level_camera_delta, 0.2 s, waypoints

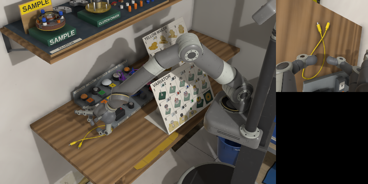R -237 1185 1181, -52 85 8, -68 -47 56, 24, tips 0 -25 158, 30 122 159, 0 22 160, -30 122 160. Base. Camera 2116, -1 63 78, 100 1 0

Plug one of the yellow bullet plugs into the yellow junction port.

R480506490479513518499t500501500i500502498m500500500r500504497 B500500500
